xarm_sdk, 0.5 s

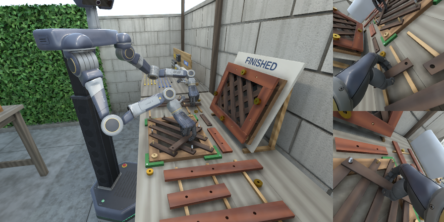R 539 -143 50, -1 -4 -100, 90 -44 1, 25, tips 16 26 124, 24 66 125, 6 66 125, -10 43 56, -22 42 51. L 524 344 24, 0 1 -100, -33 95 1, 26, tips 15 -27 124, 23 -67 125, 6 -67 125, -10 -43 56, -22 -42 51. Base. Camera 599 -843 536, -21 88 -43, 98 21 -4
right.set_servo_cartesian([538.9, -142.7, 49.8, 179.5, 2.5, 63.7])
right.set_gripper_position(224)
right.move_thumb(15.8, 26.1, 124.1)
right.move_index(23.7, 66.2, 125.4)
right.move_middle(6.3, 66.5, 125.1)
right.move_ring(-10.3, 42.9, 56.1)
right.move_little(-22.0, 41.8, 51.0)
left.set_servo_cartesian([524.0, 344.2, 23.8, 179.7, -0.1, -161.0])
left.set_gripper_position(226)
left.move_thumb(15.5, -26.5, 124.3)
left.move_index(23.5, -66.8, 125.3)
left.move_middle(6.3, -67.3, 124.9)
left.move_ring(-9.8, -42.8, 55.7)
left.move_little(-22.1, -42.1, 50.6)
base.move(0.0, 0.0, 0.0)

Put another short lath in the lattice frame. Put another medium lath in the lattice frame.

right.set_servo_cartesian([538.5, -143.0, 43.8, 179.3, 2.0, 63.7])
right.set_gripper_position(93)
right.move_thumb(15.8, 39.1, 121.1)
right.move_index(22.8, 59.5, 123.7)
right.move_middle(5.6, 61.2, 123.4)
right.move_ring(-10.7, 42.4, 55.8)
right.move_little(-21.3, 41.0, 51.8)
left.set_servo_cartesian([524.3, 343.9, 23.6, 179.7, -0.1, -161.0])
left.set_gripper_position(96)
left.move_thumb(15.5, -38.5, 121.3)
left.move_index(22.7, -60.6, 123.9)
left.move_middle(6.1, -62.4, 123.3)
left.move_ring(-9.9, -43.1, 55.6)
left.move_little(-21.4, -41.3, 51.1)
base.move(0.1, -0.2, 0.0)
